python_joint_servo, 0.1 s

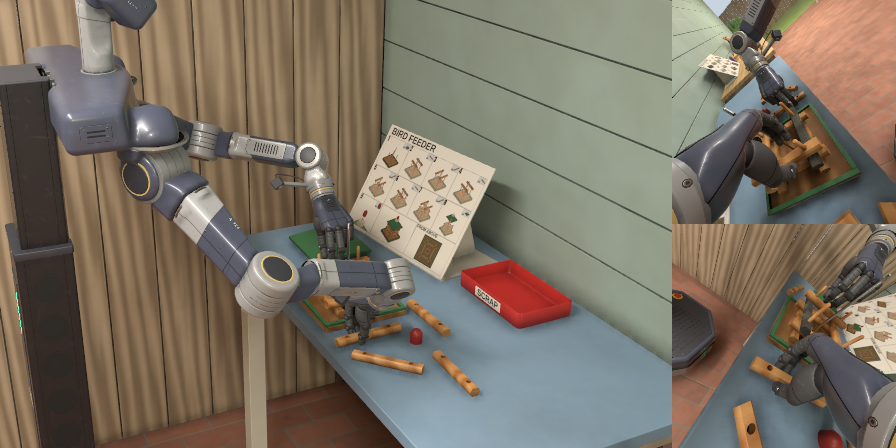R joints 54 59 -90 58 107 -73 -96, 487 -238 17, 0 11 -99, 0 99 11, 16, tips 14 30 125, 24 61 126, 7 62 125, -10 43 56, -22 41 51. L joints 22 63 -80 68 95 -59 -55, 510 -30 106, 0 -10 -99, -2 99 -10, 36, tips 15 -21 124, 23 -72 125, 6 -72 126, -10 -40 66, -21 -39 59. Torso joints 602. Base. Camera -256 -1772 1021, 38 84 -40, 91 -41 1
right.servo_j([0.947, 1.021, -1.567, 1.018, 1.873, -1.274, -1.668])
right.gripper.move(0.016)
right.move_thumb(0.014, 0.030, 0.125)
right.move_index(0.024, 0.061, 0.126)
right.move_middle(0.007, 0.062, 0.125)
right.move_ring(-0.010, 0.043, 0.056)
right.move_little(-0.022, 0.041, 0.051)
left.servo_j([0.386, 1.094, -1.404, 1.193, 1.659, -1.036, -0.954])
left.gripper.move(0.036)
left.move_thumb(0.015, -0.021, 0.124)
left.move_index(0.023, -0.072, 0.125)
left.move_middle(0.006, -0.072, 0.126)
left.move_ring(-0.010, -0.040, 0.066)
left.move_little(-0.021, -0.039, 0.059)
torso.move(0.602)
base.move(0.000, 0.000, 0.000)

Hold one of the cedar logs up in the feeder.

right.servo_j([0.946, 1.020, -1.566, 1.013, 1.873, -1.275, -1.672])
right.gripper.move(0.002)
right.move_thumb(0.018, 0.053, 0.117)
right.move_index(0.021, 0.046, 0.121)
right.move_middle(0.006, 0.052, 0.120)
right.move_ring(-0.010, 0.044, 0.056)
right.move_little(-0.021, 0.041, 0.052)
left.servo_j([0.379, 1.077, -1.408, 1.173, 1.651, -1.032, -0.981])
left.gripper.move(0.027)
left.move_thumb(0.015, -0.024, 0.124)
left.move_index(0.023, -0.068, 0.125)
left.move_middle(0.006, -0.066, 0.126)
